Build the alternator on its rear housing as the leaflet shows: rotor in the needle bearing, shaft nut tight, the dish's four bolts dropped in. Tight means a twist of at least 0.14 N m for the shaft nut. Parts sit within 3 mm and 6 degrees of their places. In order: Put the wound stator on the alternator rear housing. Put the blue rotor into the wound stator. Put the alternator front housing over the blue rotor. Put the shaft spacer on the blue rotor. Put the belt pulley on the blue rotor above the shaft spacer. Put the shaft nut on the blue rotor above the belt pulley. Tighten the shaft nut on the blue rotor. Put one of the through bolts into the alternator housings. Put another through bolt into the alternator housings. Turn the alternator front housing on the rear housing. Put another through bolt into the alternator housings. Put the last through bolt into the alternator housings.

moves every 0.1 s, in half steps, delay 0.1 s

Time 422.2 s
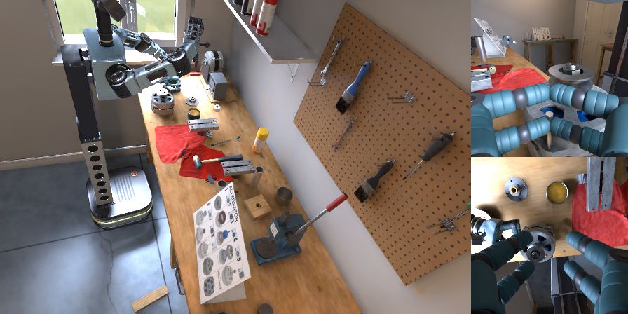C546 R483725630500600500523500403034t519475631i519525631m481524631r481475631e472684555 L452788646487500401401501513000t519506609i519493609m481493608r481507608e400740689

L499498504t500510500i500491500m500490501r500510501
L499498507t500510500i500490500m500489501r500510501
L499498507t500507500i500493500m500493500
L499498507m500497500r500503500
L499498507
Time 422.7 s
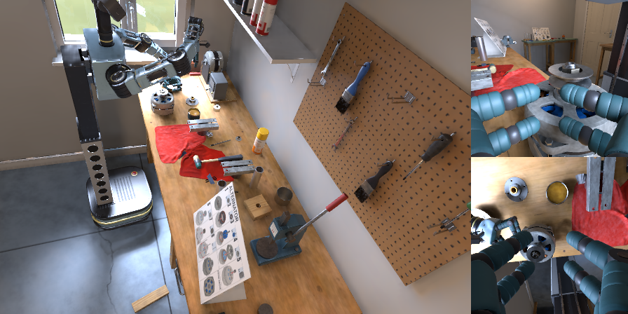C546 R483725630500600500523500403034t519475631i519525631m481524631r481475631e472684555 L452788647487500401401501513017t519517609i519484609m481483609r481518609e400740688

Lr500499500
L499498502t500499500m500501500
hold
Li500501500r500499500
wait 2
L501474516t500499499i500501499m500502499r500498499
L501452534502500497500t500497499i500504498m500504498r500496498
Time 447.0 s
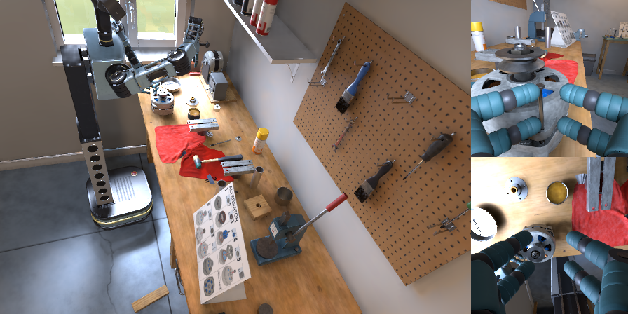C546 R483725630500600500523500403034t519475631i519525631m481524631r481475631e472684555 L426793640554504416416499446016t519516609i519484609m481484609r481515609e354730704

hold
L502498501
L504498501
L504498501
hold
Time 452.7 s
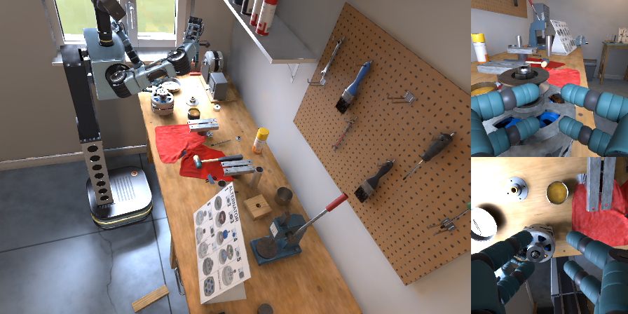C546 R483725630500600500523500403034t519475631i519525631m481524631r481475631e472684555 L429787638554500416416501446018t519517609i519483609m481483609r481517609e354729705

hold
Lr500499500
Li500501500m500501500
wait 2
Rt500497501i500504501m500505502r500496501
Rt500479502i500521502m500522503r500478502
Rt500453496i500545497m500548497r500455497
Rt500445487i500559485m500561484r500441485
Rt500452480i500552479m500549481r500448479
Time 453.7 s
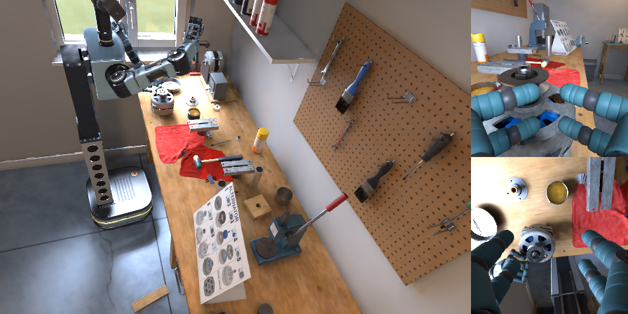C546 R483725630500600500523500403091t519444633i519551633m481552634r481449633e472684555 L429787638554500416416501446016t519516609i519484609m481484609r481516609e354729705

Rt500472483m500532481
Rr500484489
hold
hold
Rt500502501i500497502m500497502r500504503 L488488516t500499499i500502499m500501499r500498499
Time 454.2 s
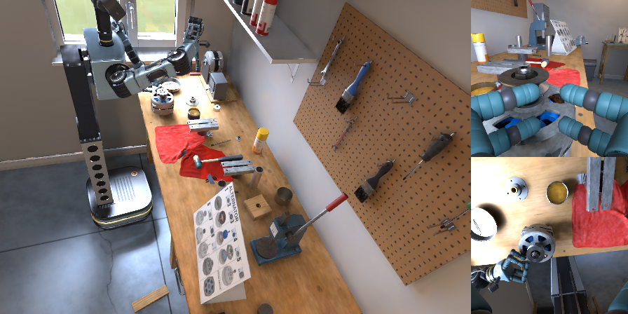C546 R483725630500600500523500403112t519407614i519591616m481593614r481407614e472684555 L429787638554500416416501446016t519516609i519484609m481484609r481516609e354729705

Rt500505504i500491506m500491507r500511508 L476474534500502500500t500497498i500504498m500504498r500496498
Rt500502502i500496503m500496503r500503503 L471450551507506498500t500499499i500502499m500501499r500499499
Ri500502499m500499500 L476428557516514495500t500500501i500500501m500500501r500500501
Rr500497498 L493418558535526491500
R494504495500496500500 L509420557553538488500
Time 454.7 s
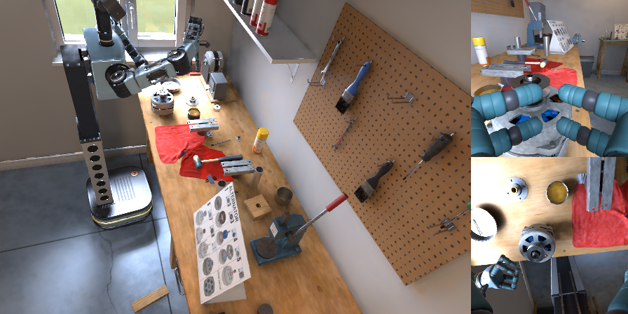C546 R483725630500600500523500403112t519410616i519588618m481588617r481410617e472684555 L425779646551504414414505450013t519515609i519486608m481485608r481515608e347723705

R471528498500472500500 L523438561564546486500i500499500
R443554499500444500500m500503498 L531458567569550485500
R422574500500422500500 L534478574572552485500
R410582501500412500500 L534492577572552485500
R409586500502410501500e511536506 L533502578572552485500
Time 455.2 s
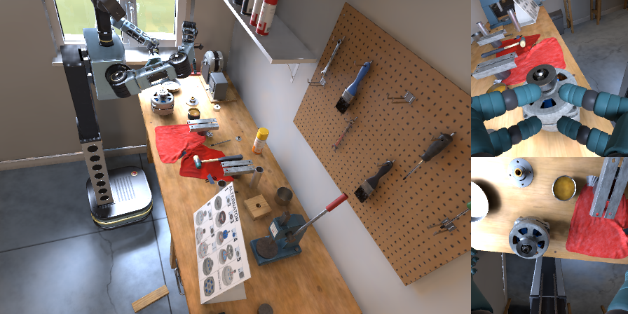C546 R474734630500600500551499414112t519409616i519590616m481589617r481410617e474687554 L429770660523540411405528488014t519515609i519485609m481485609r481515609e346715706

R409586500502410501500 L534512577573550483500
R410588501502410501500 L534520577573550483500
R413590501500410500500 L534528577573552483500e571484507
R418594502499408502500 L532532576573552483500
R424596504499410502500 L531538574573552483500
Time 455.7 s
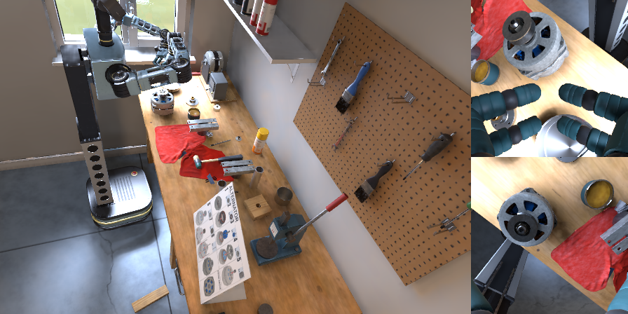C546 R456752631501600500593499463112t519409616i519590616m481590616r481410617e475695556 L435775676502578437413533537014t519515609i519485609m481485609r481515609e358714708

R425598505500410503500e492548537 L531540572573552483500
R430594506502414501500e489546537 L532546570573552483500
R449566504502438501500e493530522 L533556568573552483500
L535562563571550484500
R490512497 L525548542553536488500
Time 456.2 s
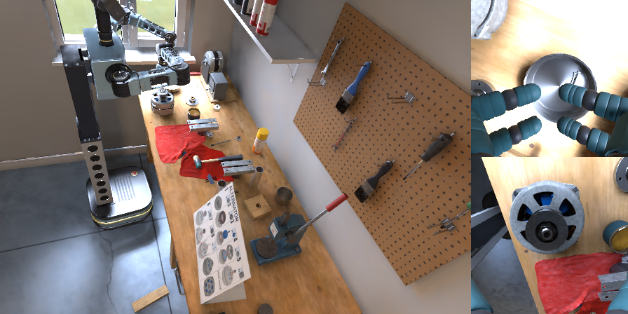C546 R443770633500600499598500519112t519409616i519590616m481590616r481410617e474704563 L442785693497598482437512577014t519515609i519485609m481485609r481515609e368712708

L515526519
L506508505
hold
hold
hold
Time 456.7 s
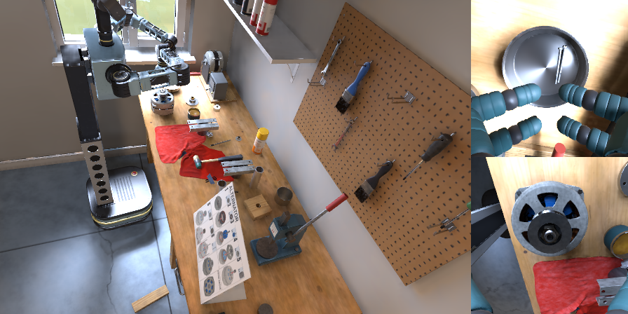C546 R442771633500600500598500522112t519409616i519590616m481590616r481410617e473704564 L444790698500600500447500585014t519515609i519485609m481485609r481515609e371712707

hold
hold
R501498496 L500500497
L500500497
hold
R500498497
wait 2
R500524497
R500550500
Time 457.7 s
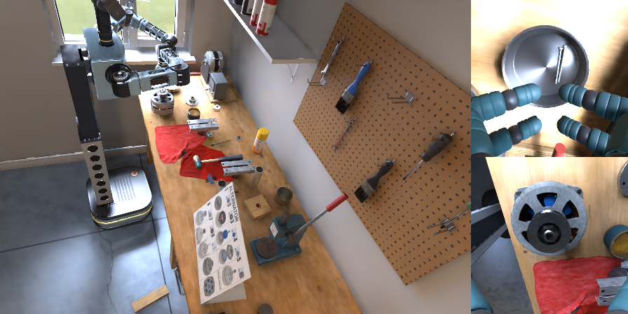C546 R442771633500600500598500521112t519409616i519590616m481590616r481410617e474704564 L445790698501600500448500585014t519515609i519485609m481485609r481515609e372712707

R500572500502498501500
R500576500
R501576498
R500572497
R498572496501500498500
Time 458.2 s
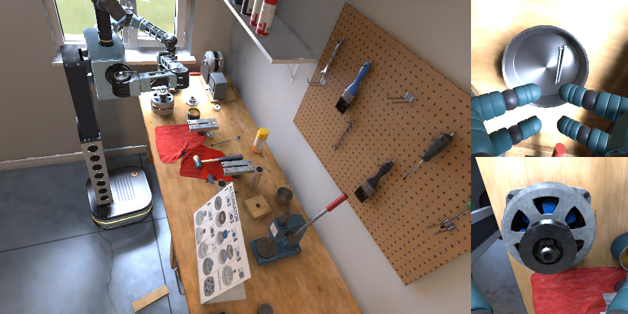C546 R443783633499600500598501522112t519409616i519590616m481590616r481410617e473711565 L445790698501600500448500585014t519515609i519485609m481485609r481515609e372712707

R498568496e493528509
R498558496
R500542497
R500524497
hold
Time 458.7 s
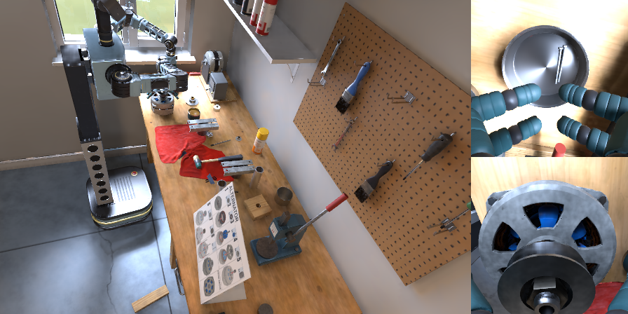C546 R443797633500600500598500522112t519409616i519590616m481590616r481410617e472717567 L445790698501600500448500585014t519515609i519485609m481485609r481515609e371712707

hold
hold
hold
Rt500511506i500489506m500487508r500511506
Ri500489507
Rt500511506i500489507m500488508r500511506
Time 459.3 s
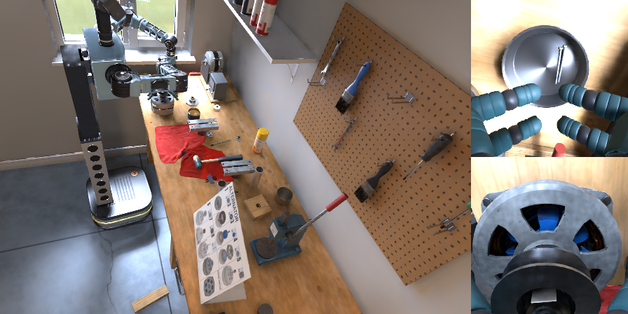C546 R443798633500600500598500522112t519415620i519586619m481585620r481414619e472718567 L445790698501600500448500585014t519515609i519485609m481485609r481515609e371712707

Rt500510506i500490506m500490506r500510506
Rt500502502i500491505r500512508
Rt500499500i500492505m500498501r500500499
Rt500505502i500493503m500492504r500506503
Rt500516507i500478508m500476509r500522508
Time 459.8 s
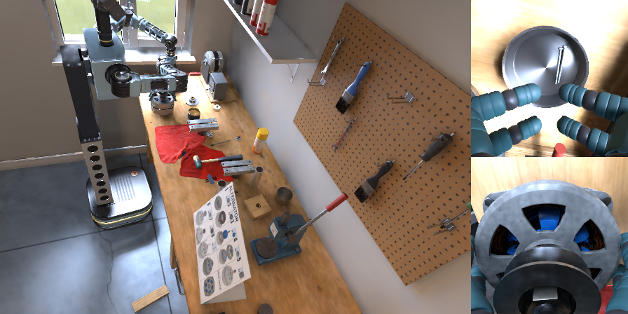C546 R443798633500600500597500522112t519420623i519576626m481577625r481421623e472718567 L444790698501600500448500585014t519515609i519485609m481485609r481515609e372712707

Rt500527509i500463509m500460510r500540511
Rt500530510i500458509m500455509r500545511
Rt499529509
Ri500458508
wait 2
R500502497500492500500
R500502497500480500500
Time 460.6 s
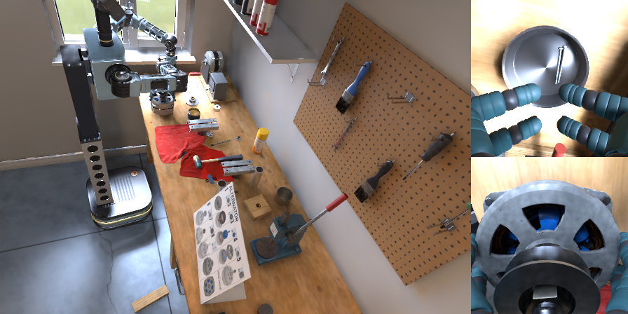C546 R442798633500600500597500522112t519424624i519573627m481574626r481424625e472718567 L444790698501600500448500585014t519515609i519485609m481485609r481515609e372713707

R500504497500464500500
R500504497500448500500
R498502496500430500500
R498502496501418498500e500496500
R498504496501410498500
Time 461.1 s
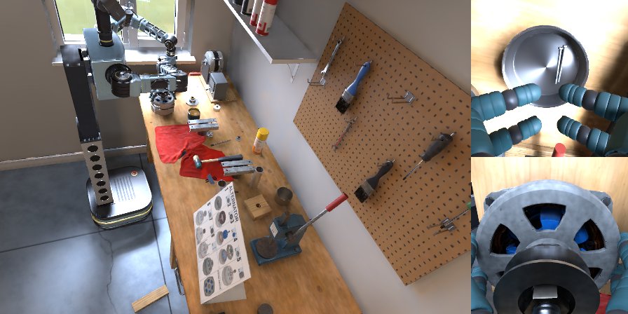C546 R443798633500600500589500545112t520424625i519573626m481574626r481424625e472718567 L445790698501600500448500585014t519515609i519485609m481485609r481515609e372713707

R499504494501406498500
R501504496500406500500e500494500
R501504496500406500500
R502502497502408501500i500459508
R500502497503408500500
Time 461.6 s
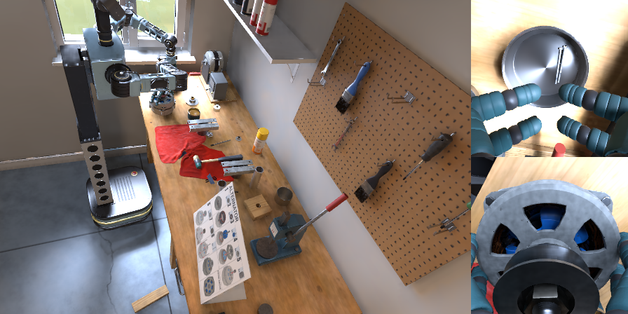C546 R442798633500600500546500589112t520424625i519573626m481574626r481424625e472717567 L444790698501600500448500585014t519515609i519485609m481485609r481515609e372712707

R500504497501408498500
R498504499501408498500e497492508
R498504499500408500500
R498504499502408501500
R500504497502406501500
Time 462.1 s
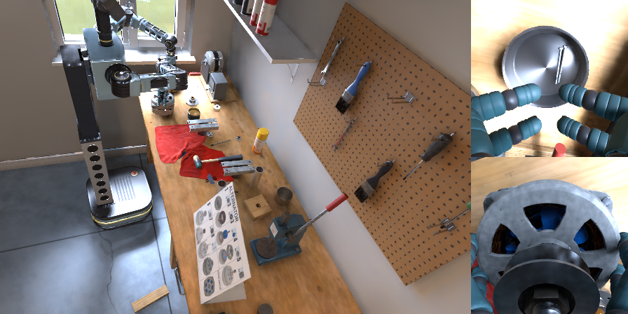C546 R443798633500600500484500599112t520424624i519573626m481574626r481424625e471715568 L444790698501600500448500585014t519515609i519485609m481485609r481515609e372713707

R500504497502408501500
R500504497500408500500
R501504498500408500500i501460508e499498502
R500504500502408501500
R498504499502408501500
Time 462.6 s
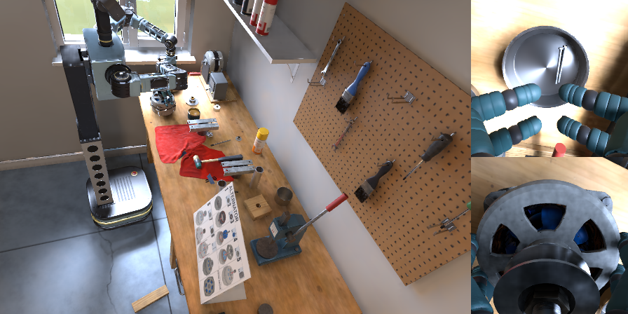C546 R443798633500600500429500570112t520424625i519573626m481574626r481424625e471715568 L445790698501600500448500585014t519515609i519485609m481485609r481515609e372713707

R497504498502408501500
R497504498500408500500e499498502
R497504498500408500500
R497504498500410500500
R497504498500420500500
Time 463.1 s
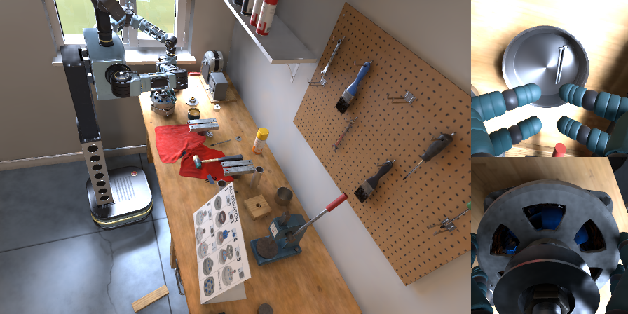C546 R443798633500600500401500514112t520424625i519573626m481574626r481424625e471714568 L445790698501600500448500585014t519515609i519485609m481485609r481515609e372712707

R498504496500432500500
R498504496500450500500
R498504496500464500500
R497504498500482500500t498529508i501461508m501457508r501544509e499498502
R497504498500492500500
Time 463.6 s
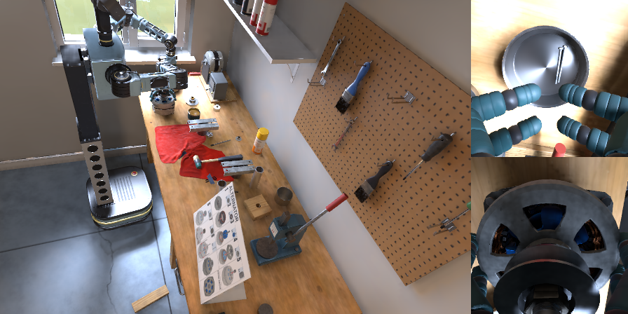C546 R443798633500600500404500471112t520424625i519573626m481574626r481424625e471714568 L444790698501600500448500585014t519515609i519485609m481485609r481515609e372712707

R497504498500498500500
hold
R497502498
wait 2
Rt499514506i500480507m500478508r500521508 L494526498500504500500
Rt500499500i500499500m500499500r500499500 L488554499500508500500
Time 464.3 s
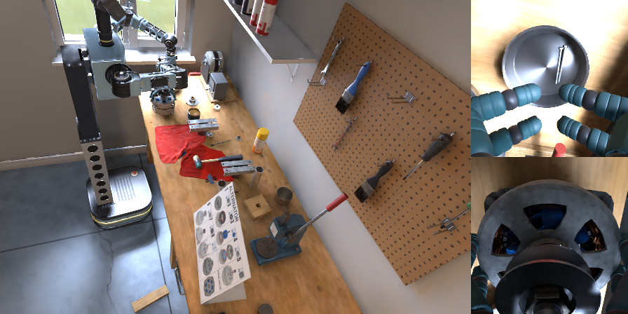C546 R443798633500600501405501469112t519425625i519574626m481575626r481425625e471714568 L445790698501600500448500585014t519515609i519485609m481485609r481515609e372712707

Rt500498499i500502499m500502499r500498499 L484576501502512501500
Rt500496498i500504497m500504497r500496497 L483582502502512501500
Rt500489494i500513492m500513492r500490494 L484582501500510500500
Rt499487492i500514491m500514491r500489493 L487578497500508500500
Rt499490494i500510494m500510494r500491495 L491574495
